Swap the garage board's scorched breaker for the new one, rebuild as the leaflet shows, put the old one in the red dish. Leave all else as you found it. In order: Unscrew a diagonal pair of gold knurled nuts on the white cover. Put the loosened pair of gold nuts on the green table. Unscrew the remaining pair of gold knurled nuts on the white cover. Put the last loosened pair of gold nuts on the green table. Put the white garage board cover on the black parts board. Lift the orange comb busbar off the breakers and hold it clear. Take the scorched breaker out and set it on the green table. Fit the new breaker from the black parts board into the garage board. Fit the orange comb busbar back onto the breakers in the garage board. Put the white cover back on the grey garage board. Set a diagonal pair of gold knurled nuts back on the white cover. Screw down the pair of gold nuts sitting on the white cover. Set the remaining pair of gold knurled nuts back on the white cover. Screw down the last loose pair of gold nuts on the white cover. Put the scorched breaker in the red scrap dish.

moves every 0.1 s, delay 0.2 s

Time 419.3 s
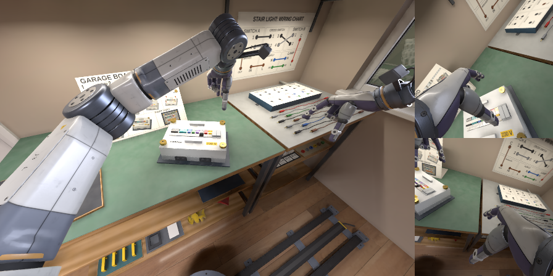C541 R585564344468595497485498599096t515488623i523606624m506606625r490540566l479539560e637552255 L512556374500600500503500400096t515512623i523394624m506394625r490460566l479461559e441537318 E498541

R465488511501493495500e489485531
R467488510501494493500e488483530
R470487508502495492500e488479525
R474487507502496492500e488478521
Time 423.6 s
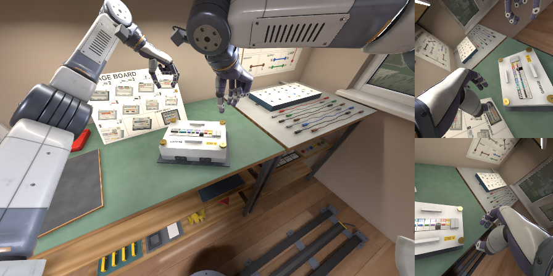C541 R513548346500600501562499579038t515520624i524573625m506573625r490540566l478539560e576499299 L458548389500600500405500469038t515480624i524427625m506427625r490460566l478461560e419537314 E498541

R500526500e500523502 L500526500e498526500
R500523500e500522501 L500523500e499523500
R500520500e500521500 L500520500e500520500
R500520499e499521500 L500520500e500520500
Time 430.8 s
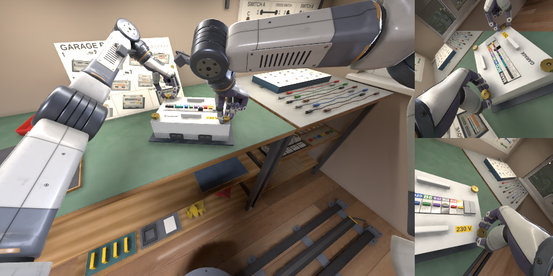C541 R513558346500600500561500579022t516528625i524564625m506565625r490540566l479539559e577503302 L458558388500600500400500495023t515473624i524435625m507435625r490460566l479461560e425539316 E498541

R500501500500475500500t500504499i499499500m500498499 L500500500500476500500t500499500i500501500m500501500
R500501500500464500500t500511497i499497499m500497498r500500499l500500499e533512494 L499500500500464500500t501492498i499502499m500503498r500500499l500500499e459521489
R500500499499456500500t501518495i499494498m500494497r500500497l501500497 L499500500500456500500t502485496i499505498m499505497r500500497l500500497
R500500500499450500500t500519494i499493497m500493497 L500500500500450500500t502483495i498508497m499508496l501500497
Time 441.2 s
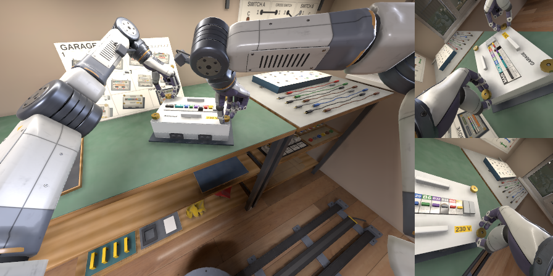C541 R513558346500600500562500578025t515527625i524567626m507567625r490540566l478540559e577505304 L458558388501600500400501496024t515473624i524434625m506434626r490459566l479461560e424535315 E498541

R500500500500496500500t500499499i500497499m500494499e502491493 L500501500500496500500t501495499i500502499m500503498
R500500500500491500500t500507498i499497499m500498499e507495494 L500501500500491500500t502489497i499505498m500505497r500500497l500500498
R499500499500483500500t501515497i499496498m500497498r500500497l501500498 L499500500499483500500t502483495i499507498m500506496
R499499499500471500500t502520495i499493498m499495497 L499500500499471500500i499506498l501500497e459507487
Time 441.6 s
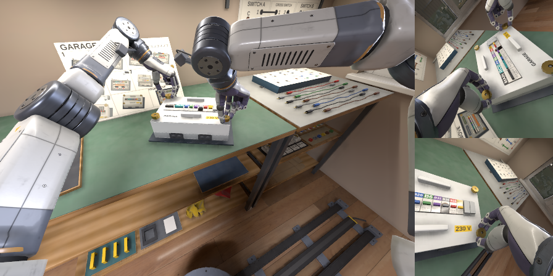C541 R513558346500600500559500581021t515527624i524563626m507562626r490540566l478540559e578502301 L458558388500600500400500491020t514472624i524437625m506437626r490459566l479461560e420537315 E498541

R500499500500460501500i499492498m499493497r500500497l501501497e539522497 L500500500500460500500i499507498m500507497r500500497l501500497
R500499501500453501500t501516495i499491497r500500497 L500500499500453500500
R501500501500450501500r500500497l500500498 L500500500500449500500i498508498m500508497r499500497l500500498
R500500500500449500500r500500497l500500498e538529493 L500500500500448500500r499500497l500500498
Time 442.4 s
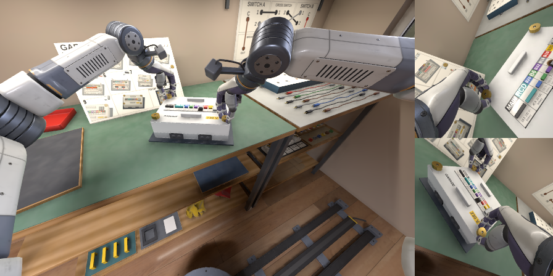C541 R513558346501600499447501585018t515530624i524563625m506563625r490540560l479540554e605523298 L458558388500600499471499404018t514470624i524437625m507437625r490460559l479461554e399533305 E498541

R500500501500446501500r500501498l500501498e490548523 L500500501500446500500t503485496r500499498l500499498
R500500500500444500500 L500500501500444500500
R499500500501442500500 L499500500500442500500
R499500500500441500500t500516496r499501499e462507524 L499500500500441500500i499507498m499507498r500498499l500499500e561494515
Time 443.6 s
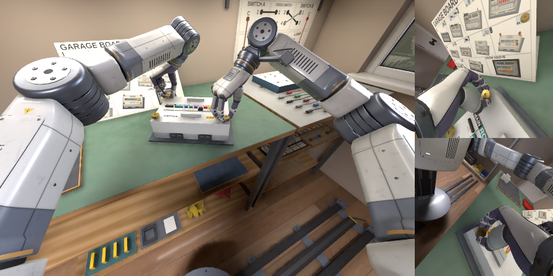C541 R513558346499600500414499449018t515530625i524563625m506563625r490543555l478542551e589542314 L458558388500600500595500468018t514471624i524438625m506438625r490457556l478458551e434525314 E498541

R500500500501543500500t500497500i500503500m500503500 L499500500500543500500t499503500i500497500m500497500
R500500500501552500500t501496500i500505500m500504500e536488476 L500500500500553499500t499504500i500496500m500496500e444501486
R500500500500554500500 L500501500500555499500
R500500500500555501500i500502500r500500501l500500501 L500500499500555499500m500497500
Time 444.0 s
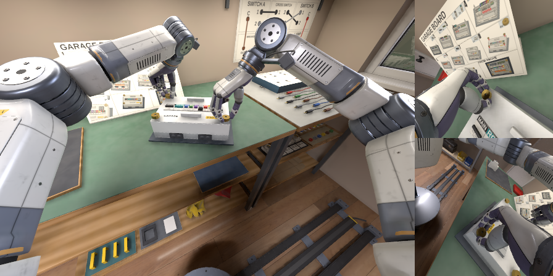C541 R513558346500600500402500482022t515528625i524565625m506565626r490542556l478542551e596540310 L458557388500600500578500438022t515473625i524436625m506436625r490457556l478458551e422525312 E498541

R500500499500554501500t500499500r500498503l501498503 L500501499500554499500t500499500i500499500r500501502l500500503
R499499500500554500500r500499506l500499503 L500500500500555499500r500502506l501502505e470517490
R499499500500555500500r500499504l501498505 L499500501500555499500r500502504l501502506
R499500500500555500500t500501500l500499503e480467501 L499500501501555499500r500502506
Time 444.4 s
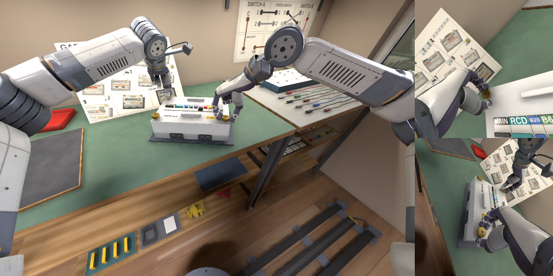C541 R513558346500600500422500563028t515525624i524568625m506567625r490541558l478541553e606530301 L458558388500600499503499400027t514475625i524433625m506432625r490457557l478458553e401531306 E498541

R500500500500555500500r500501504 L500501501500555499500r500501505
R500500501500555500500l500500502 L500500501500554499500r500501505l500500502
R500500501500553500500m501500500e458472511 L500500500500553499500r500500502
R500500501500545500500r500500502 L500501500501545499500r500500501
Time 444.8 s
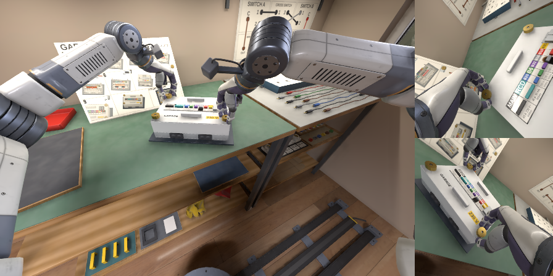C541 R513557346500600500489500599027t516526624i524568625m506568625r490541563l478540556e595517303 L458557388500600499432499427027t515474625i524432625m506432625r490460564l479460558e402538308 E498541

R500499500500535499500r500499501l500500501 L501501500501535500500l500501501
R500500499500530499500e470479499 L500500501501530501500
R500500500500525500500r500499501l501500501e474475493 L500499500500525501500
R500499499500515500500 L500500499500515500500
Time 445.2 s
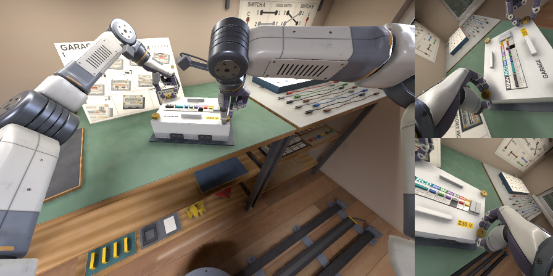C541 R513558346500600500546500589027t516526625i524568625m507567625r490541565l478540558e582509305 L458558388500600500403500478027t515474625i524432625m506432625r490460566l478461559e417537314 E498541

hold
hold
hold
Rt499503500i500498500m500497500 Lt500497500i500502500m501502500
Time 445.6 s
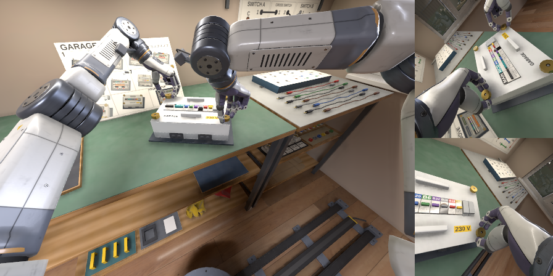C541 R513557346500600500562500578027t516526625i524568625m507567625r490540566l479540559e578505304 L458558388501600500400501496027t515474625i524432625m506432625r490460566l478461560e425535315 E498541

R500501500500499500500t499505500i500495500m500495500 L500499500500499500500t500494500i500505500m501505500
R500501500500497500500t500505500m500495500 L500499500500497500500m500505500
R500500501500495500500t500500499i500495500m500494500 L500500500500495500500t501500500i500505500m500505500
R500500501500489500500i500495500m500499500 L500501500500489500500t501496499i500501500m500502499
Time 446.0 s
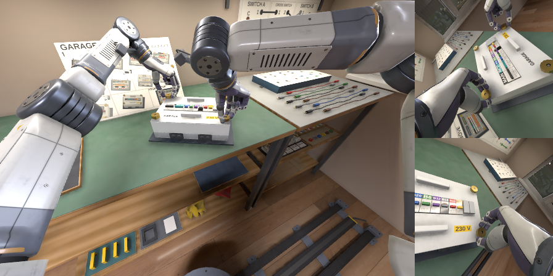C541 R513558346500600500561500580021t515528625i524564625m507564626r490540566l479540559e578505304 L458557388500600500400500494021t514471625i524436625m507435626r490460566l478461560e424535315 E498541

R500501500500482500500t500506499i499498500m500498499 L500501500500481500500t501490497i499503499m500504498r500500499l501500499
R500500499500469500500t501514497i499497498m499496497r500500498l500500498e528508494 L499500500500469500500t502483495i499505498m499505497r500500497l501500497e457507486
R499500499499458500500t501520495i499495498m499493497r500500497 L499500500500459500500t502482494i499507497m499507497
R500500500500452501500t501518495i499493498l500500497 L500499500500452500500t502483495r500500497
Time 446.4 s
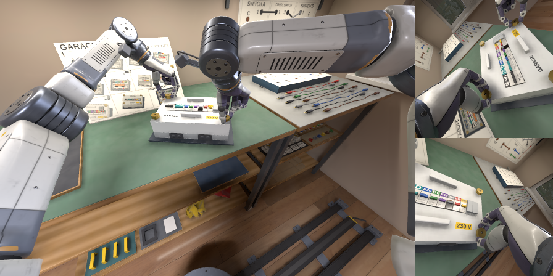C541 R513558346501600500538500593019t515528624i524563626m506563625r490540566l479540559e585507302 L458558388500600500405500468019t514470624i524436625m506436625r490460565l479461559e411538312 E498541

R500500501500450501500i499492498m500492497r500500497e541526491 L501499500500449500500t502485496i498508498r500500497l501499497
R500500501500448500500t500515496r500500497l501501498 L501499500500448499500
R500500500500447500500l501501498 L500499500500447499500r500500497
R500500500500447500500r500500497l500501498 L500500501500447500500r500500497l500500498e508477498
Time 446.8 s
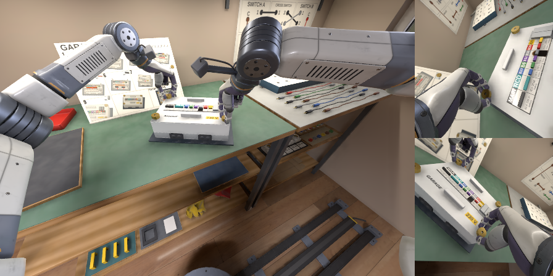C541 R513558346500600499469501595018t515530624i524563626m506563625r490540562l479540556e601518299 L458558388500600500448499414018t514469624i524436625m506436625r491460561l479460555e399536306 E498541

R500500500500448500500 L500500501500447500500
R500500501500447500500t501516495r500500497l500500498e500544516 L500500501500447500500t502484495r499499498l500500498
R500500501500446501500 L500500501500446500500
R500501501500444501500r499501498l500501498 L500500501500444500500
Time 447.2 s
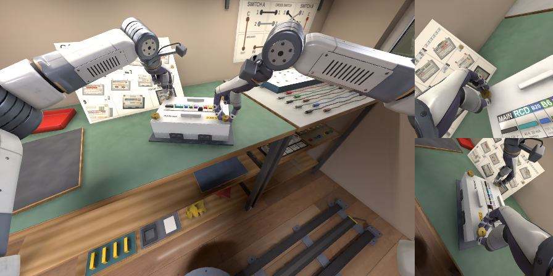C541 R513558346501600500412501548018t515530624i524563625m506563625r491540559l479541553e605532302 L458558388500600500521500402018t514470624i524437625m506437625r491460558l479460553e405527307 E498541

R500500500500442500500 L499499501500442500500r500499499l500499499e555490515
R499500500500440499500 L499500501499440500500
R499500500500452500500r500501499l500500499e463501520 L499499500499452501500
R499500500500475500500 L499500499500474501500r500499499l500499499
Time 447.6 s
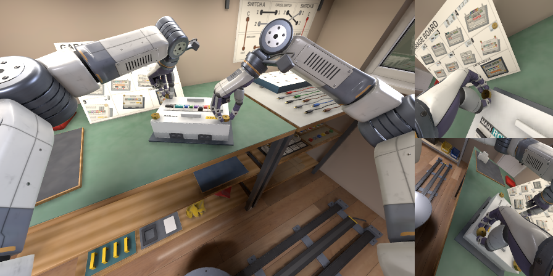C541 R513558346500600500405500469018t515530624i524563626m506563625r490541557l478542552e594541312 L458558388501600500585499448018t514470624i523438625m506437625r490459557l479459552e426524312 E498541

L499500499500492500500
Rr500502499
hold
hold
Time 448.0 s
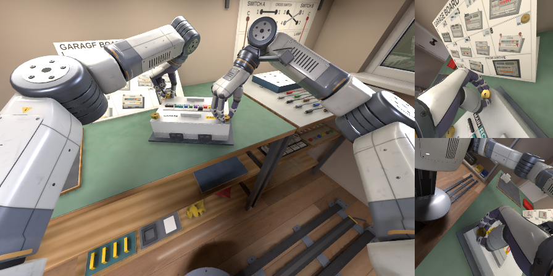C541 R513557346500600500414500449018t515530624i524563626m506563625r490543556l478542551e589541314 L458557388500600500595500469018t514470624i523437625m506437625r490458556l478458551e434524314 E498541

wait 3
R499500499
hold
hold
R499500500500503500500t500508498i499496499m500496499 L499500500499504499500t501491498i500503499m500503499
R499500500500509500500t500501500i500501500m500499500 L500500500499510499500t500501500i500501500m500501500
R500500500500526500500t500498500i500502500m500502500 L499500500500527499500t500502500i500498500m500498500
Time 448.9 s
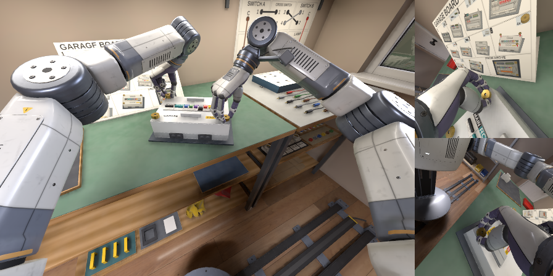C541 R513557346500600500413500451018t515530624i524563625m506563625r490543556l478542551e589540314 L458557388500600500594500467018t514470624i524437625m506437625r490458556l478458551e433524314 E498541

R500500500500543500500t500496500i500505500m500504500e534493481 L500500500500544500500t500504500i500496500m500496500e451496489
R500500499501552500500m500504500 L500500499500553500500
R500499499501554500500m500503500 L500500499500554499500i500497500
R500499500500554501500r500499502l500499501 L500500500500554499500r500501502l500501502e454512486
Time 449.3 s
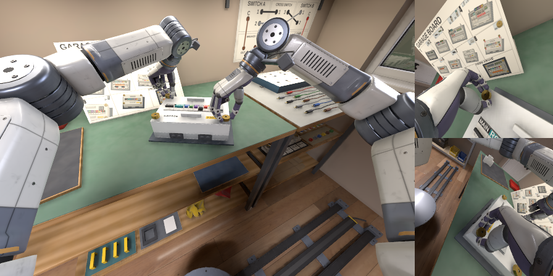C541 R513558346501600500400501492025t514526625i524566626m506566626r490543556l478542551e597540310 L458558388499600500572500430025t514474625i524435625m506435625r490458556l478458551e422524311 E498541

R499500500500554501500r500498506l501498505 L500501500500555499500i500499500m500499500r500501504l500501503
R499500500500555500500t501500500r500498504l500499504e501470489 L501500500500556499500l501503504
R499500500500555500500r500497504l500499503 L500500500500555499500t501499500r500501506l501502505
R500499500500553500500t500501500r500498504l500500502 L499500500500554499500l500500503
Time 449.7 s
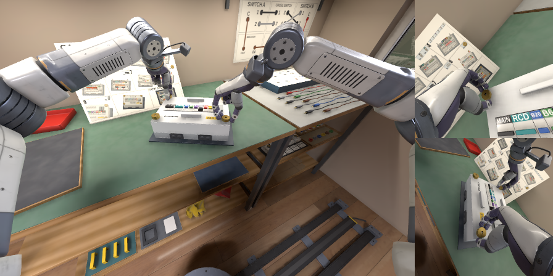C541 R513558346501600500429501570028t515525625i524568626m506568626r490541560l478540554e605529301 L458558388500600499493499400028t514475625i524432625m506433625r490459559l478460554e401530305 E498541

R500500500500553501500e473470505 L500501501500553499500r500500504l500500503e502517505
R500500501500554500500l501500502 L500501501500553499500r500500502
R500500501500553500500r500500502 L500500500501553499500m501500500r500500502l501501502
R500500500500545500500i499500500l500500502e461478509 L500500500501546499500
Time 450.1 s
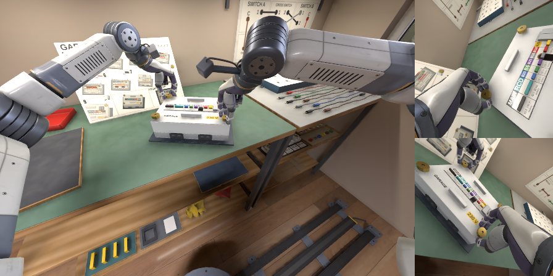C541 R513558346500600500497500600027t515526624i524568626m506568626r490539564l478540557e596517302 L458557388500600499427499432027t515474625i524432625m506432625r490460564l478461558e401537307 E498541

R500500500500536499500r500501501l500500502 L501500501501536500500l500500501
R500500499500531499500r500501501e469478500 L501500500500530501500
R500500499500526500500e473476494 L500500500500526501500
R500499500500516500500 L500500500500516500500
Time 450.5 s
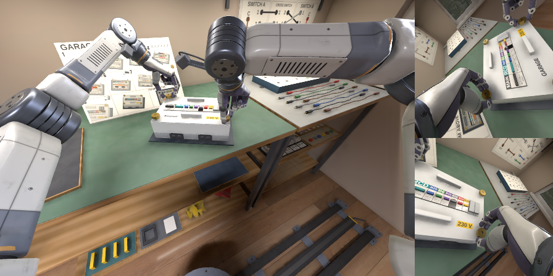C541 R513558346500600500546500589027t515526625i523568626m506568626r490540565l478540559e585511305 L458558388501600500403501477027t515474625i524432625m507432625r490460566l479461559e412538312 E498541

hold
hold
hold
Rt500502500i500498500m500498500 Lt500498500i500501500m500501500
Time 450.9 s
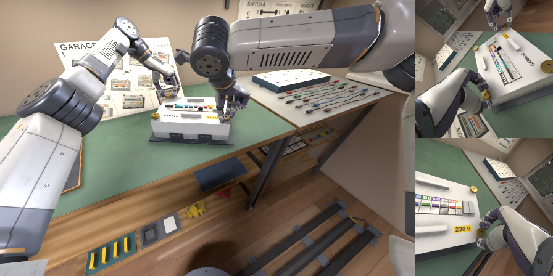C541 R513557346500600500562500578027t515526625i523568626m506568626r490540566l478540559e577504303 L458557388501600500400501496027t515474625i524432625m507432625r490460566l478461559e425534315 E498541

Rt500505500i500495500m500494500 Lt500494500i500505500m500505500
R500500500500499500500t500505500i500495500 L500500500500499500500
R500500500500497500500t500501500i500494500m500494500 L500500500500498500500t500499500i500505500m500505500
R500500500500495500500t500502499i500499499m500498499 L500500500500495500500t500501499m499500500
R500501500500489500500t501508498i500497499m500496498r500500499 L500501500500489500500t500492498i499503499m499503499
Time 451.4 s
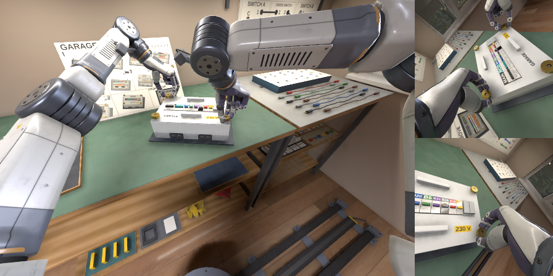C541 R513557346500600500561500580020t515528625i524564626m506563626r490540566l478540559e578505303 L458557388500600500400500494021t515472625i524436626m507436626r490460566l478461559e424534315 E498541

R499501500499481500500t501515496i499495498m500495497r500500497l501500498e516503496 L499501500500481500500t501484496i499504498m499505498r500500497l501499498
R499500500499469500500t501518495i499493498m500493497 L499500500500469500500t502482495i499505498m500506497
R500500500500459500500r500500497l501500497 L500500500500458500500t502487497m500505498l501499497e454503482
R500500500500452501500i499492498m500492497r500500497 L501500500500452500500r500500497
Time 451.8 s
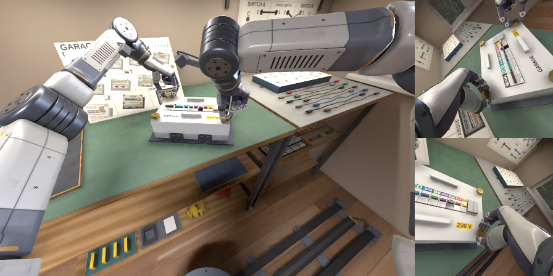C541 R513558346500600499544500590018t516529624i524563625m506563625r490540564l479540558e581506303 L458558388500600500403500474019t514470624i524437625m506437625r490460564l479461558e416537313 E498541

R500500500500449501500l500500498e542526491 L501499500500449500500l500500498
R500500500500448500500r500500497l500500498 L501500500500448499500t502487496i499507498m500506497r500500497l500500498
R500500500500448500500 L500500500500448499500t502485495m500507497r500500497l500500498
R500500500500447500500r500500497l500501498 L500500500500447499500t503483495i499508498l500499498
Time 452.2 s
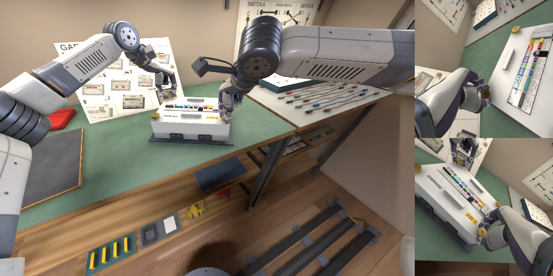C541 R513558346500600500468501595018t515530624i524563625m506563625r490540561l479540555e601517299 L458558388499600500449499414018t514470624i524437625m506437625r491460561l479460555e399535305 E498541

R500500500500448501500e510539508 L501500501500447500500r500499497l500499498e519477503
R500500500500448501500r500501498l500501498e499541516 L500499501500448500500l500499498
R500500500500446500500 L500499501500446500500i498507498r499499498l500499498
R499500500500444500500 L500500501500444500500
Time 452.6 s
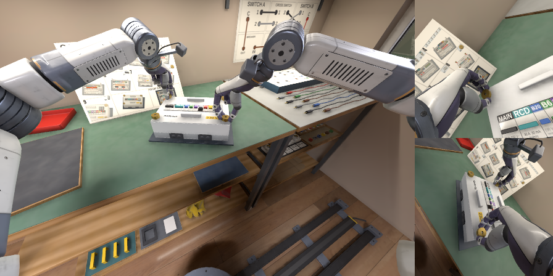C541 R513557346500600499412500548018t515530624i524563625m506563625r490540558l479541553e606532302 L458558388500600500521500402018t515470624i524437625m506437625r491459557l479459552e405526306 E498541

R499500500500442500500r499501499l500501499 L500500501499441500500
R500500500500440500500e460510526 L500499501499440500500r500498499e566497516
R499500500500452500500 L500499500499452501500
R499500500500475500500r500502499 L500499499500475501500
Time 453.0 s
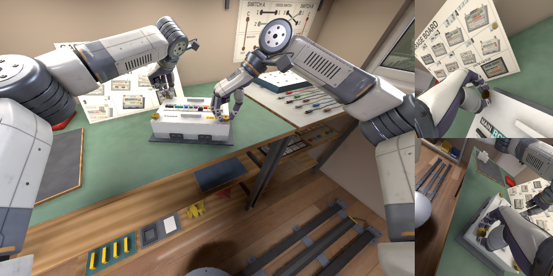C541 R513558346500600500405500469018t515530624i524563625m506563625r490541557l478542551e594540311 L458558388501600500585499448018t514470624i524438625m506437625r490458556l478458551e426523312 E498541

hold
hold
hold
R500500500501503500500t500508498i499496499m500496499 L500500500499503500500t502491498i499503499m500503499
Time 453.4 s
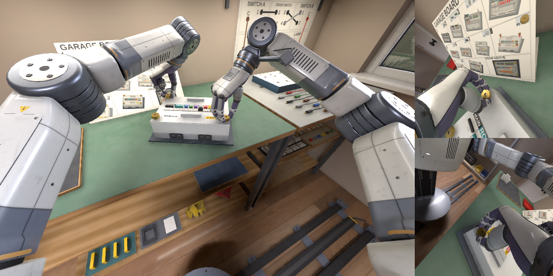C541 R513558346500600499414499449018t516530624i524563625m506562625r490543556l478542551e589541314 L458558388500600501595500468018t514470624i524438625m506437625r490457556l478458551e434524313 E498541

R500501500501509500500t500499500i500499500m500499500 L500501500499509500500t499500500i500501500m500501500
R500501500500527499500t500498500i500502500m500502500 L499501500500526499500t500502500i500498500m500498500
R500501500500544499500t500496500i500504500m500504500e533492480 L500501500500543499500t499504500i500496500m500496500e451497489
R500500500500552500500i500504500 L500500500500552500500
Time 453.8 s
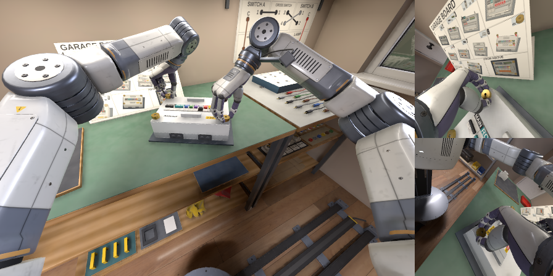C541 R513558346500600500409500458020t515528625i524563626m506563626r490543556l478542551e590541313 L458558388500600500591500459020t514471625i524436626m506437625r490457556l478458551e432524313 E498541

R501499499500554501500i500503500m500503500 L500499499500554500500
R500500500500554501500r500498503l500498502e522479479 L500500499500555499500t500501500r500501502l500501501e453511486
R499500500501554500500r500499503l500499503 L500501500500555499500t501500500r500503503l500500503
R499500500501554500500t500501500r500498507l501498506 L500500500500554499500m500499500r500502506l500501503
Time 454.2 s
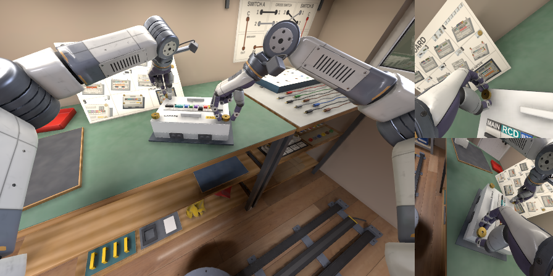C541 R513558346501600499408501539027t515525624i524568626m506567626r490543556l478541552e605534303 L458558388500600499531500405027t514475625i524433625m506433625r490457556l478458551e407525307 E498541

R500500500500555501500r500500504 L499501500500555499500r500501504l501502506
R500500501500554501500r500499503l500500503 L499500501500554499500i500499500
R500499501500552500500r500500502l500500502e472468505 L500501501500552499500r500499504l500500503e502517506
R499499500500553500500r500500502l500500502 L500501501500552499500l500500502
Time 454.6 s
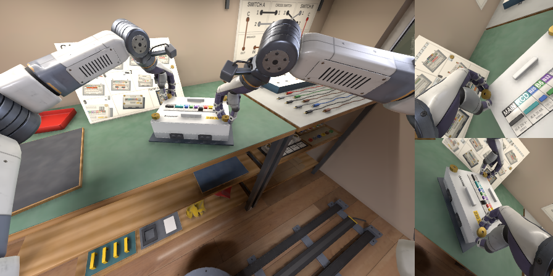C541 R513558346500600500461500592027t515526625i524568626m506568626r490541562l479540557e602523301 L458558388500600499456499410028t515475625i524433625m506432625r490459561l479461557e399534305 E498541

R500499500500553500500r500500502 L500500500501553500500r500500502
R500500500500546500500r500500502e460478509 L500500500501546499500r500500502
R500501500500537499500 L501501501500537500500r500501501
R500500499499531499500r500499501e469478499 L500500501500531500500
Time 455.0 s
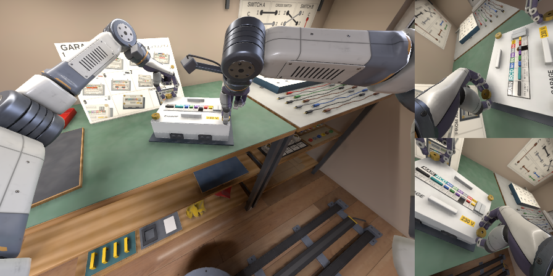C541 R513558346499600500530500595027t515526625i524568626m506568626r490541565l478540559e588512304 L458558388500600500408500461028t515475625i524432625m506432625r490459565l478461559e408538311 E498541

R500500500499526500500e472475494 L501500500501526500500
R500499500500515500500 L500500499501515500500r500500501
R500500500500505500500
L499500500500501501500
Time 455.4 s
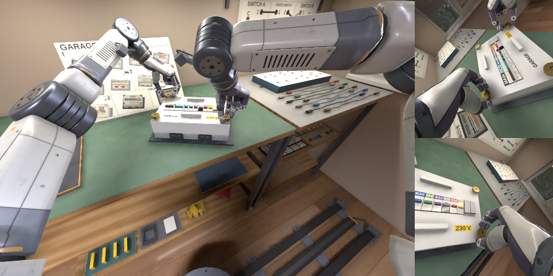C541 R513558346500600500561500580027t515526625i524568626m506568626r490540566l478540559e579505303 L458558388501600500400501494028t515475625i524432625m506432625r490460566l478461559e421535315 E498541

R500501500500500500500 Ll500500501
hold
Rt500503500i500497500m500497500 Lt500496500i500503500m500502500
Rt500505500i500494500m500494500 L500500500500499500500t500494500i500505500m500505500
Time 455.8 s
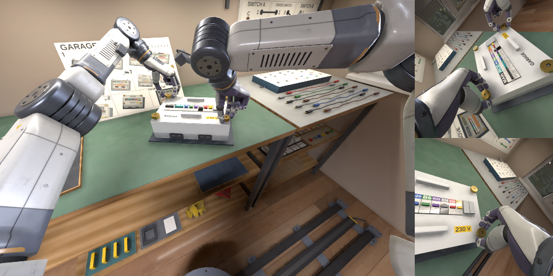C541 R513558346500600500562500578027t515526625i524568626m506568626r490540566l478540559e577504303 L458558388500600500400500496028t515475625i524432625m506432625r490460566l478461560e424534315 E498541

R500500500500499500500t500505500i500494500 Lt500494500i500505500
R500500500500498500500t499500500i500494500m500494500 L500500501500498500500t500499500i500505500m500505500
R500500500500496500500t500504499i499497499m500497499 L500500500500496500500i500506500m501500500
R500500500500491500500t501511497i499495498m500495497r500501498l501500499 L500500500500491500500t501493498i500502499m500502499r500500499
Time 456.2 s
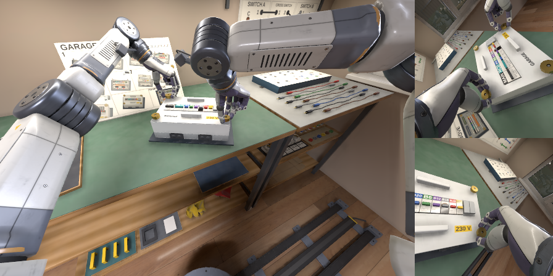C541 R513558346500600500561500579020t515528625i524564626m506564626r490540566l478540559e578504303 L458558388500600500400500495021t515472625i524436626m506436625r490460566l478461560e424535315 E498541

R499500500500484500500t501517495i498493497m499493496r500500497l501500497 L499501500500484500500t501486496i499503498m500503498r500500497l501500498
R499500500500473500500t501518495e524507494 L499500501500473500500t502483495i499504498m499506498e460507488
R500499500500461500500i499492498m500492497r500500497 L500500500500461500500t502487496m500505498r500500497l501500497
R500499500500453500500r500500497l500500498 L500500500500453500500r500500497l501500497
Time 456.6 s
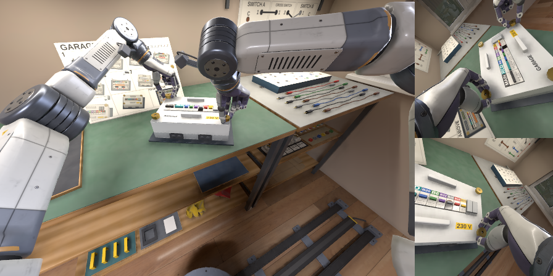C541 R513558346500600500547500588018t516529624i524562625m506562625r490540564l479540557e581505303 L458558388500600500402500478019t514470624i524437625m506436625r490460565l479461559e417537314 E498541

R500500500500450500500l500500498e542526492 L501500500500450499500t501488497i499507498m500505498r500500497e469491482
R500500500500449500500r500500497l500500498 L501500500500448499500t501486497m499506498r500500497l500500498
R500500500499448500500l500501498 L501500500500448499500t502484496i498507498m499506498r500500497l500500498
R500500500499447500500e523530498 L500500500500448500500t502483495i498508497m500507497l500500498
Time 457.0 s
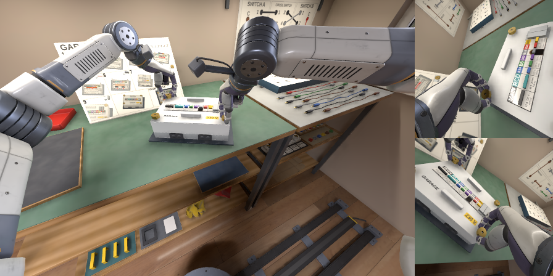C541 R513558346501600500482500598018t516530624i524562626m507562625r490540561l479540555e596513300 L458558388500600500437500422018t515470624i524437625m507437625r490460561l479461556e400536307 E498541

R500500500500447501500i498492497r500501498l500501498e513534505 L500500501500447500500t503483495i498508498r500499497l500499498
R500500500500448501500e503541514 L500500501500447500500l500499498
R500500500500447500500 L500500501500446500500l500499498
R500500500500445500500r499501499l500501499 L500500501500445500500r499499499e545483513
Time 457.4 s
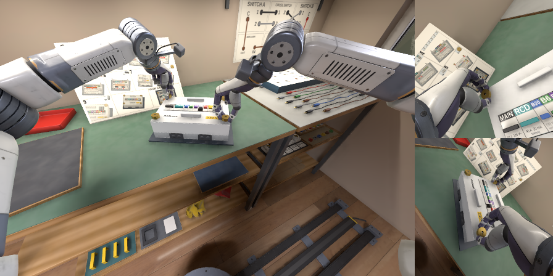C541 R513558346500600499415500553018t516530624i524562625m507563626r491541558l478541552e606531301 L458558388500600500516500401018t514470625i524437625m507437625r491459558l479460553e404526306 E498541

R500500500500442500500 L499500500500442500500
R500500500500441500500 L499500500499441500500
R499500500500447500500r500501499l500500499 L500500500499447500500m499506498r500499499l500499499
R500499500500467501500 L500500500499467500500
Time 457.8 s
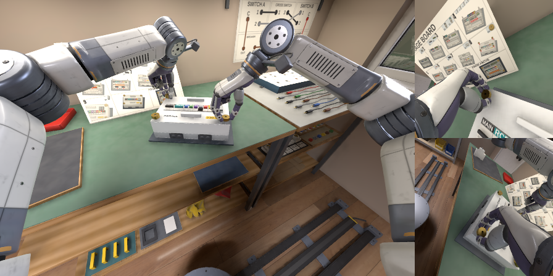C541 R513558346500600500403500476018t516530624i524563625m507563626r490541557l478542551e595540310 L458558388500600500582500442018t514470625i524438625m507437625r490458557l478459552e424522311 E498541

hold
hold
hold
hold
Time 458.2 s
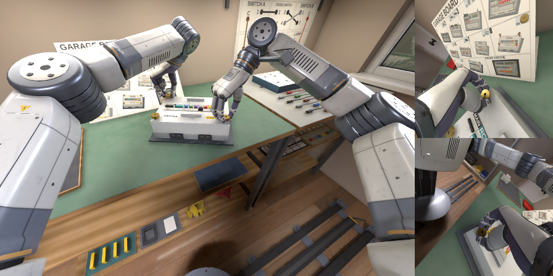C541 R513558346499600500414499449018t516530624i524563625m507562626r490542556l478542551e589541314 L458558388500600500595500468018t514470625i523438626m506437625r490458556l478458551e434523313 E498541

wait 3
R501499500500503499500t499510497i499494499m500495498r500501500 L500500499500503500500t502489497i499505498m500504498
R501499500500509500500t500502500i500499500m500499500r500501500 L500500499500509500500t500497500i500501500m500501500
R500500500500527500500t500498500i500501500m500501500r500499500e523495488 L499500500500526500500t500502500i500499500m500498500e469494493
R500500500501544500500t501496500i500503500m500503500r500499500 L500500500500543500500t499504500i500497500m500496500
